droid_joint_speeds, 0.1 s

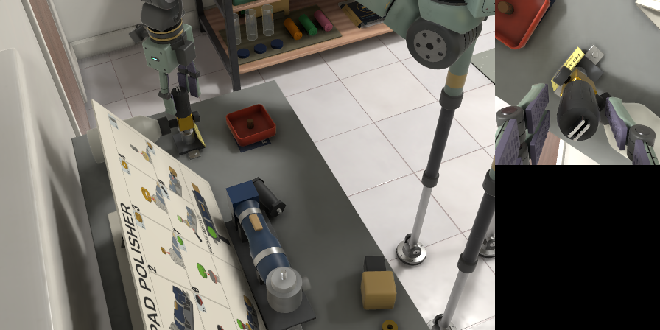R joints 47 110 -82 91 -69 97 85, 750 12 129, 0 0 -100, 62 78 0, 53. Torso joints 592. Camera 668 914 884, -3 -68 -74, -99 12 -7

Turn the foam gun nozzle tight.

[-0.05, 0.25, 0.19, -0.33, 0.21, 0.29, -0.14, 0.25, -0.001]
